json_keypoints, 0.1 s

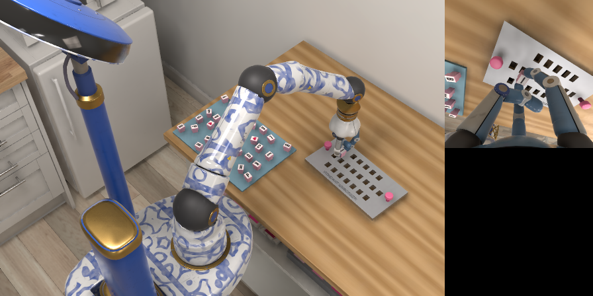R 611 -11 69, 0 2 -100, -10 -99 -2, 29, tips 0 29 102, 17 9 151, -17 10 151. Base. Camera -415 -717 1513, 40 50 -76, 75 -66 -5
{"arm": {"points": [610.9, -13.6, 188.9, 613.3, 13.5, 69.5, 608.3, -35.0, 68.3], "thumb": [0.0, 28.6, 102.2], "index": [16.7, 9.1, 150.9], "middle": [-16.8, 9.6, 151.1]}, "base": [0.0, 0.0, 0.000]}

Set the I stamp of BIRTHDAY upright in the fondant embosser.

{"arm": {"points": [610.0, -13.6, 188.6, 611.7, 5.9, 69.0, 608.3, -27.5, 68.3], "thumb": [0.0, 28.2, 101.5], "index": [8.0, 8.7, 148.1], "middle": [-8.0, 8.8, 148.2]}, "base": [0.1, 0.0, 0.000]}
